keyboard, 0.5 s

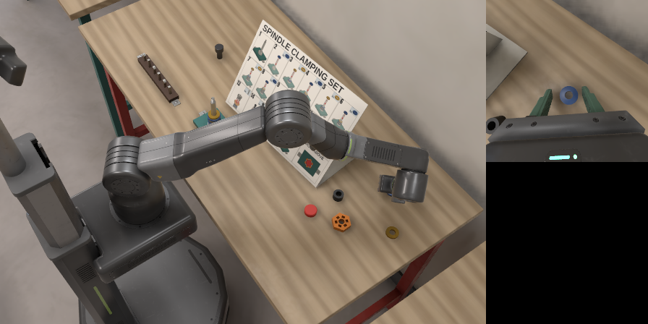R 429 1366 820, 9 84 53, 98 0 -18, 58. Base. Camera 2249, 0 83 55, 100 0 0

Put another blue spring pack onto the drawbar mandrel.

> d1 f11 k1 q1 x24
